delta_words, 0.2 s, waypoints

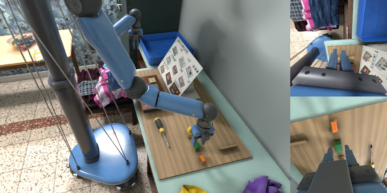R 261 808 512, 0 100 0, -97 0 -23, 39. L -65 688 1232, 0 100 0, 100 0 -1, 13. Base. Camera 1681, 0 69 72, 100 0 0

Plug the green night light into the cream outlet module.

R right 1 down 15 away 1 tipaway 0 L right 0 B500500500
